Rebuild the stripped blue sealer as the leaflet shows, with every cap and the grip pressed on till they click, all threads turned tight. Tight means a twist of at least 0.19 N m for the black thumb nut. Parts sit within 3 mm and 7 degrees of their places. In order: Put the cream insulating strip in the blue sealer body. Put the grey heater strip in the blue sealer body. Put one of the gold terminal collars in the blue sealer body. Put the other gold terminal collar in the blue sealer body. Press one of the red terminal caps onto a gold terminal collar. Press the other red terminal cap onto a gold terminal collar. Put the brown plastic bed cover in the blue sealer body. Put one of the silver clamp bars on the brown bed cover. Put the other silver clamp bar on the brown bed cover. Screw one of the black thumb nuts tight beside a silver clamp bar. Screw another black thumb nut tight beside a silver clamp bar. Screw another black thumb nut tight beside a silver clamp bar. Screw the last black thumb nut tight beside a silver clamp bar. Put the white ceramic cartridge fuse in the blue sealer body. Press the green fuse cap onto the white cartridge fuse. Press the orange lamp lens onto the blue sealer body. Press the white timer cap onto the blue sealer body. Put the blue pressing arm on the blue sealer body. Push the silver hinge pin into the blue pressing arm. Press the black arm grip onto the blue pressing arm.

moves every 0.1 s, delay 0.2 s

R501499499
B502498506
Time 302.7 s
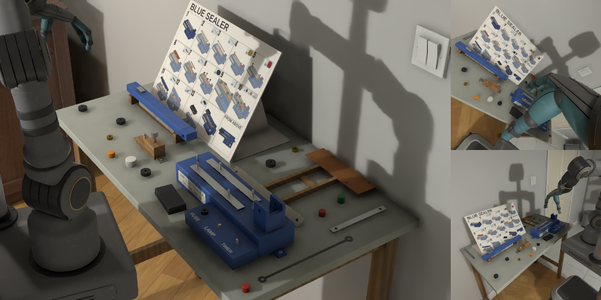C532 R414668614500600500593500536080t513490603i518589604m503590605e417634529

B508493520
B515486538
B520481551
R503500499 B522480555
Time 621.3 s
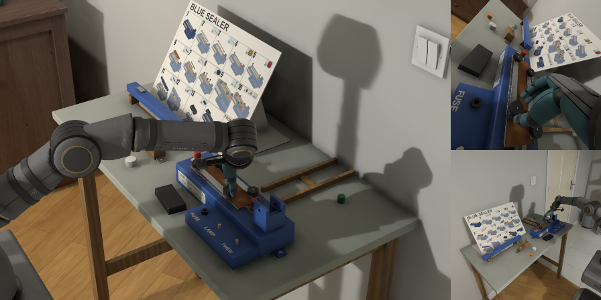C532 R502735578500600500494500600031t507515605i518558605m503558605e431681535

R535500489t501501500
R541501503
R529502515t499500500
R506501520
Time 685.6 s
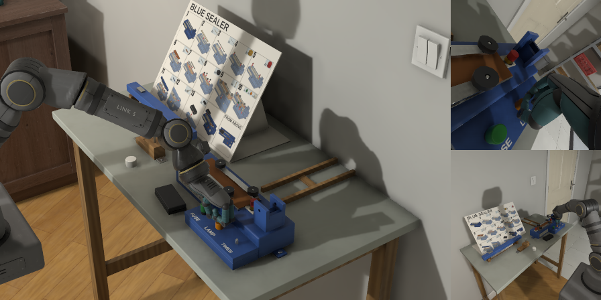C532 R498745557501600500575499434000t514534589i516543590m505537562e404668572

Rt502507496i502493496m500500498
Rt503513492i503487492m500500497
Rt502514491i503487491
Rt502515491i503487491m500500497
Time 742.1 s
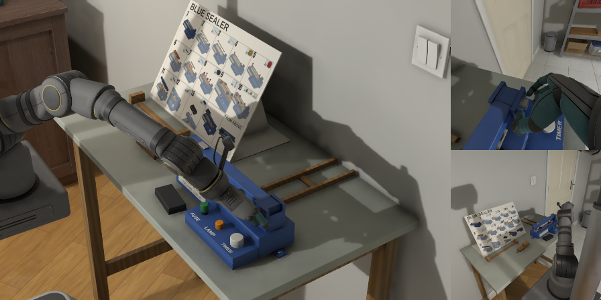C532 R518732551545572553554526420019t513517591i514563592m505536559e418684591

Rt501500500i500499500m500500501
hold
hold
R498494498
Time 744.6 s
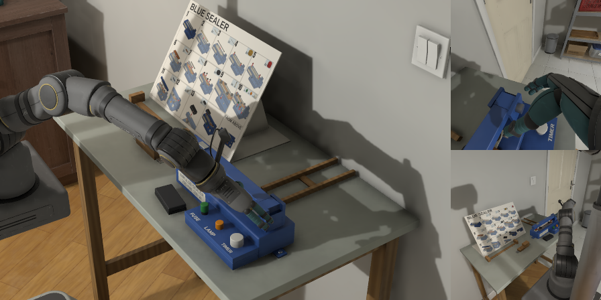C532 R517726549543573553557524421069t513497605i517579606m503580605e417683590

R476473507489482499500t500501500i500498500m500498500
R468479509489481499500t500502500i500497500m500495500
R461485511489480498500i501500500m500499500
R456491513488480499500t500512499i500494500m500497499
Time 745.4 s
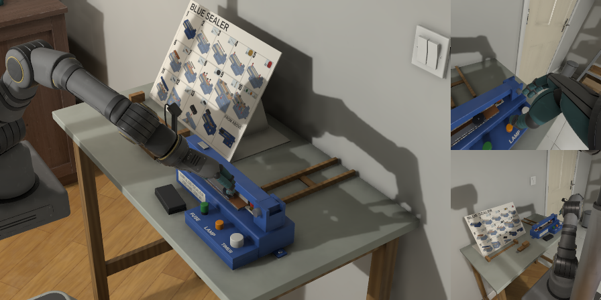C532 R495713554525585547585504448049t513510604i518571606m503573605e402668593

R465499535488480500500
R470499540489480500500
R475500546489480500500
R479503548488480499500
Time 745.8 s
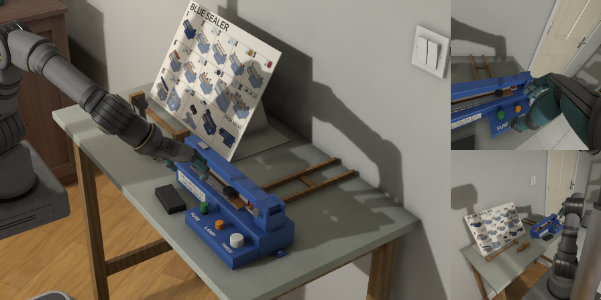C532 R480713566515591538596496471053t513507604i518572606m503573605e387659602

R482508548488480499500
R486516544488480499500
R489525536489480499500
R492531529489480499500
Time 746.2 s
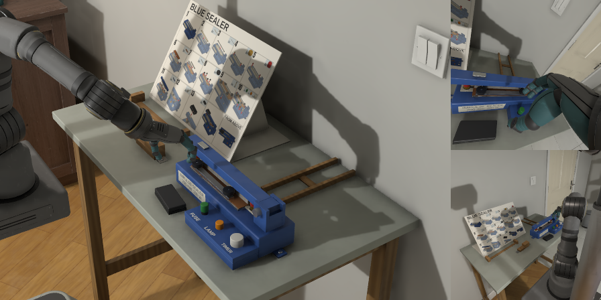C532 R473715580510595529599492492053t513506604i518572606m503573605e380656607

R494534521488480499500
R496536516488480499500
R497539512488481499500
R499539508489482499500
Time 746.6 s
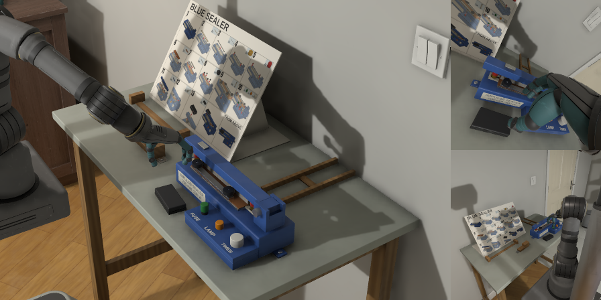C532 R470727589505599515598492520053t513506604i518572606m503573605e379656610

R499537505491485500500
R500530503493488500500
R500521502495492500500
R500512501
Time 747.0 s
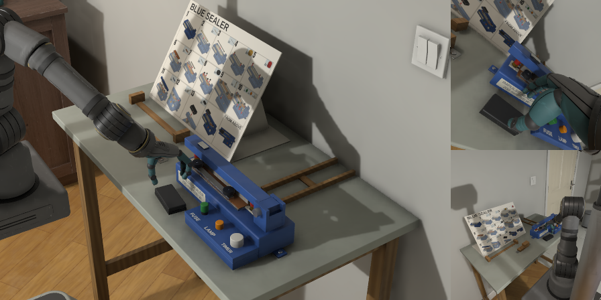C532 R469740591504600505592494539053t513506604i518572606m503573605e383657607

R500506500499498500500
hold
hold
hold
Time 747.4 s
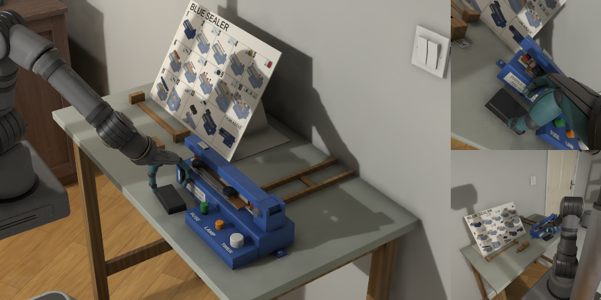C532 R469743591504600503590495543053t513506604i518572606m503573605e385657607

R501509500
R501518500
R500523500
R500522500
R500514501
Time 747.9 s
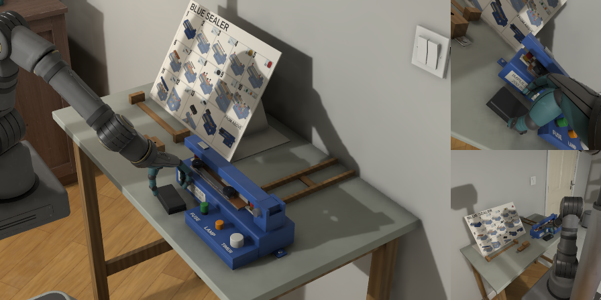C532 R469747591504600503590495543053t513506604i518572606m503573605e387658605

hold
hold
hold
Rt500504500i500498500m500497500
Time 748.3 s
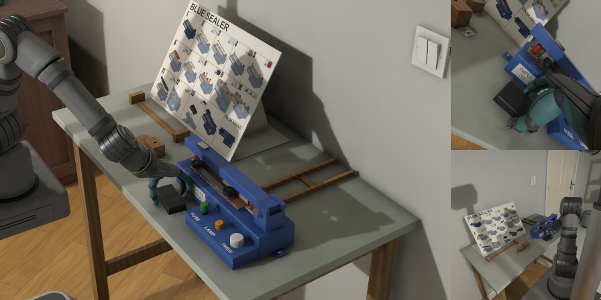C532 R469751591504600503590495543053t513506604i518572606m503573605e389659604

Rt500506500i500496500m500495500
Ri500496500m500495500
Rt500505500i500496500m500495500
Rt500504500i500495500m500495500
Rt500504500i500495500m500495500
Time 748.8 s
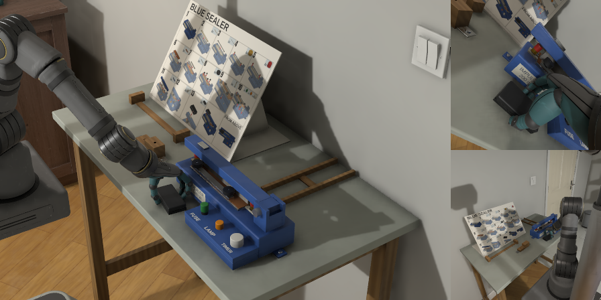C532 R469751591504600503590495543045t513511604i518569606m503568605e389659604

Rt500499500i500495500m500501500
Rt500509499i500495499m500498499
Rt501520496i500489498m500494499
Rt502529493i500484496m500491498
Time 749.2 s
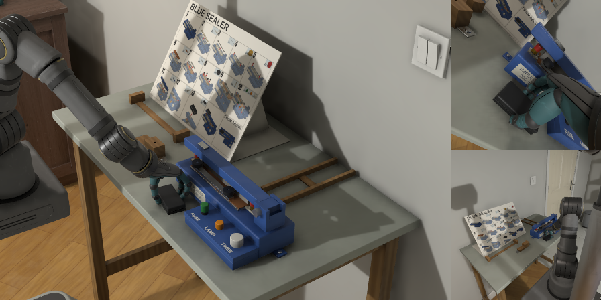C532 R469751591504600503590495543042t513511605i518565606m503566605e389659604

hold
R500500500t503528493i499482496m500489498
hold
hold
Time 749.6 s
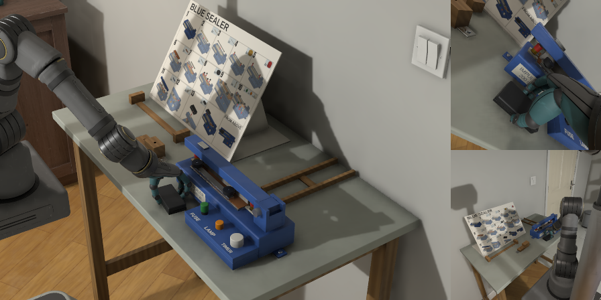C532 R469751591504600503590495543038t512514604i518564605m503565605e389659604

hold
R501490500
R501479500
R501469500
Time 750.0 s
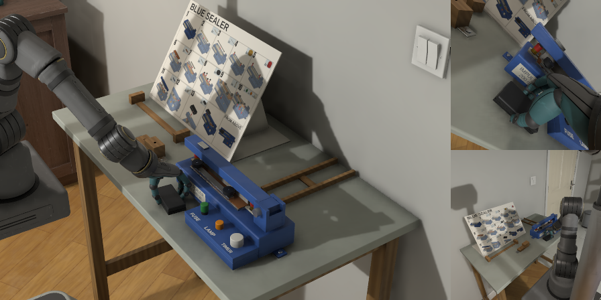C532 R469751591504600503590495543038t513514605i517564605m503565605e389659605

R500464501
R501458501500498500500
R503452503500496500500
R510447508500494500500
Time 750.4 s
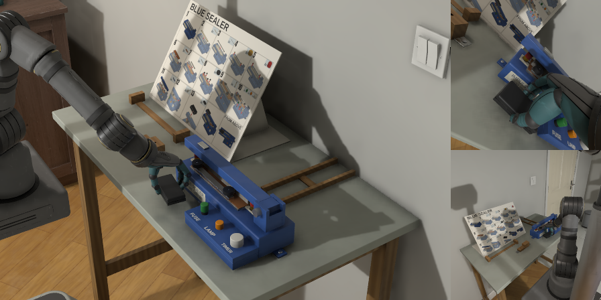C532 R469743591504600503590495543038t513514605i517564605m503565605e385657607

R518446515500494500500
R530456525500493500500
R538472534500494500500
R542488536500494500500
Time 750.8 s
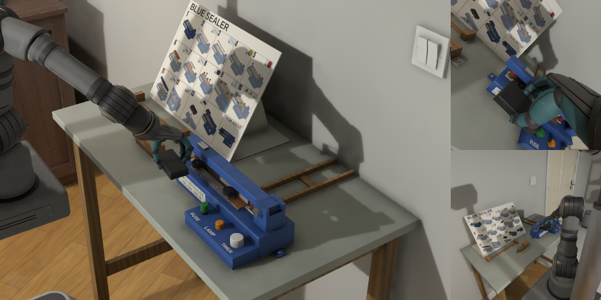C532 R472725594505600503588495548038t513514605i517564605m503565605e381656609

R538498534500495500500
R528506524
R517510515
R508509507500499499500
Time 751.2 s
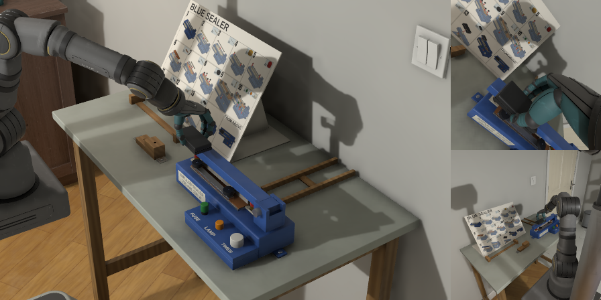C532 R485719605504600503584495554038t513514605i517564605m503565605e389658609

R503505502t501528492m501490497
hold
hold
hold
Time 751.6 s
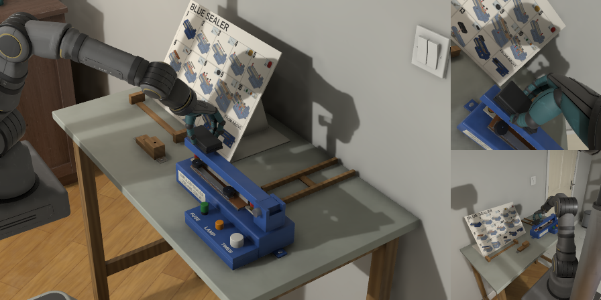C532 R489721609504600503583495555038t513514605i517564605m503565605e393659608

R499501500500500499500
R498503499499500498500
R498504499
R499504500
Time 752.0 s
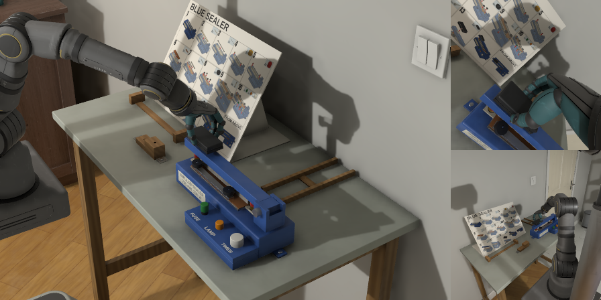C532 R489722609505600503583495555038t512514605i517564605m504565605e392659608

R500504500
R500505500
hold
hold
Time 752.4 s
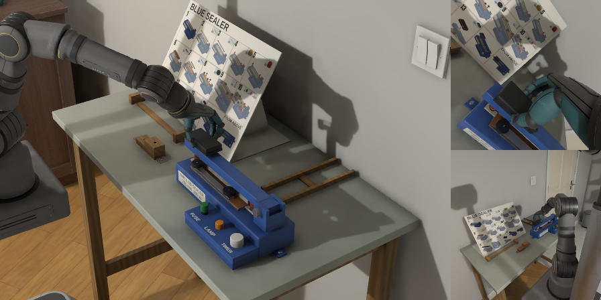C532 R488723608506600502583494555038t512514605i517564605m504565605e392659608

hold
hold
R501504501
R501503500
R500502499
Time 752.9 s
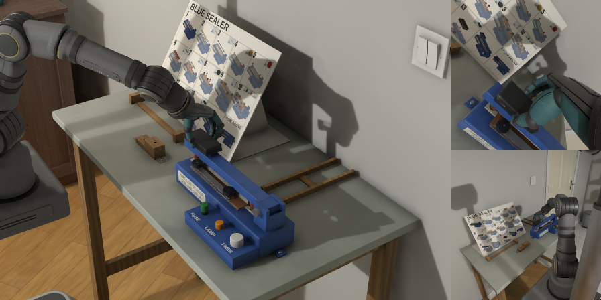C532 R488723608506600502583494555038t512514604i517564605m504565605e392659608

hold
R500501500
R500501502
R500501501t503528492
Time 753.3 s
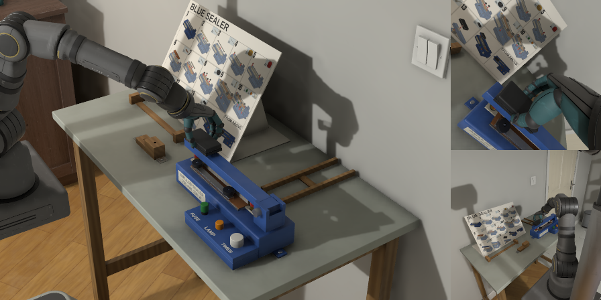C532 R488723608506600502583494555038t512514604i517564605m504565605e392659608

R501500501
hold
R501500500
R501503500
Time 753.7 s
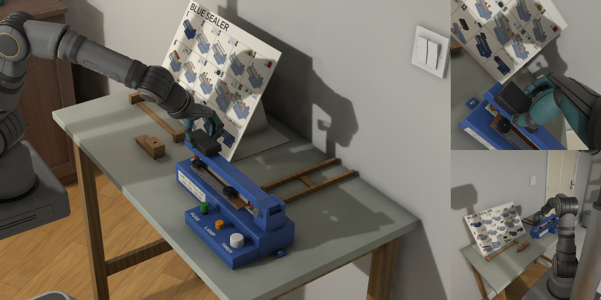C532 R488723608506600502583494555038t513514604i517564605m504565605e391659608

R501504500
R501504501
R500504501
R501505501
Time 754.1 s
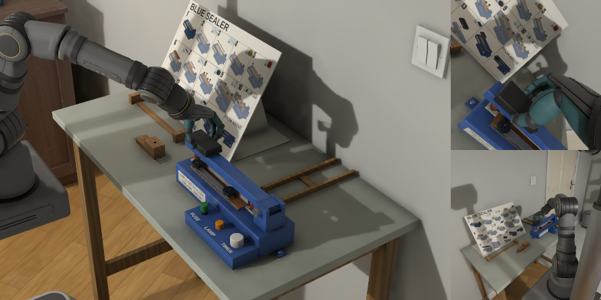C532 R488724608506600502583494555038t513514604i518564605m504565605e392659608

hold
R501505500
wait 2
R501504500
R501503501500500501500
hold
R501503500
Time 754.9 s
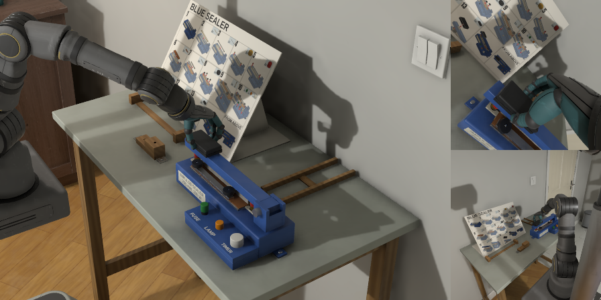C532 R488724609506600502583494555038t513514604i517564605m504565605e392659608

R500502499
hold
R500501500
R500500501
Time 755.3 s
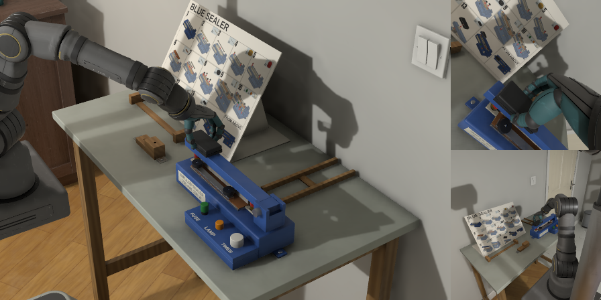C532 R488724608506600502583494555038t513514604i518564605m504565605e392659608

R500501501
R500500501
R501500500
R502501501
R502502501
R501503501
hold
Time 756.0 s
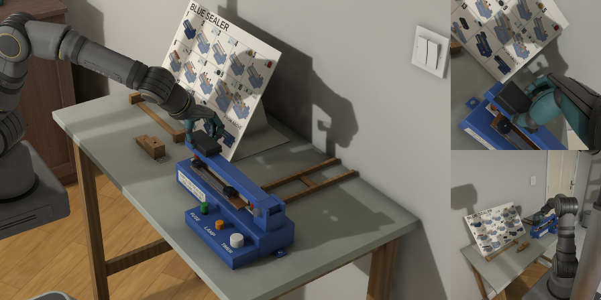C532 R488724609505600502583494555038t513514604i517564605m504565605e392659608

hold
hold
R502501499
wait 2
R500500499
R500501498
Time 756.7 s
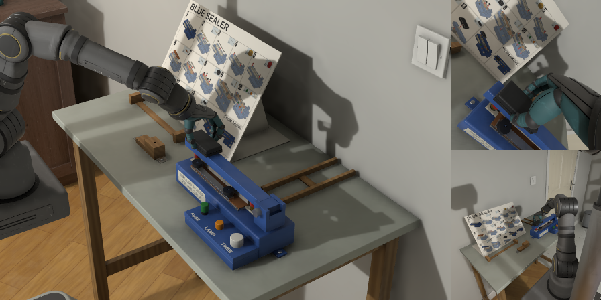C532 R489724609505600502583494556038t513514604i517564605m504565605e392659608

R501502498
R501502498
R501503498
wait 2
R500502498
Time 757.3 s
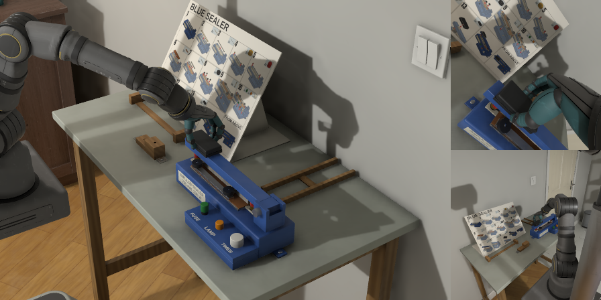C532 R488724608506600502583494556038t514514604i518565605m504565605e392659608

R500501498
R500502499
R501503500
hold
R501504500
hold
R499503499
